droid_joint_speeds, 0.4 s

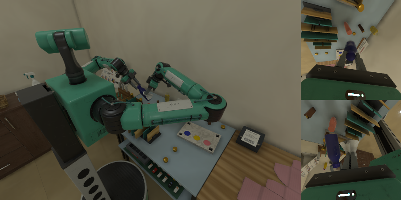R joints 91 45 -80 121 -61 75 127, 422 -74 289, -28 47 -83, -81 -59 -6, 3. L joints 88 39 -75 138 72 -78 12, 438 35 295, 38 -44 -81, 92 14 36, 29. Torso joints 661. Base. Camera -124 -667 772, 58 59 -56, 69 -72 -6

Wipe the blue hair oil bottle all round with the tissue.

[0.00, 0.00, 0.00, 0.00, 0.00, 0.00, 0.00, 0.97, -0.19, -0.06, 0.19, 0.00, -0.03, -0.17, 1.69, 1.00, -0.002, 0.000, 0.000, 0.000]
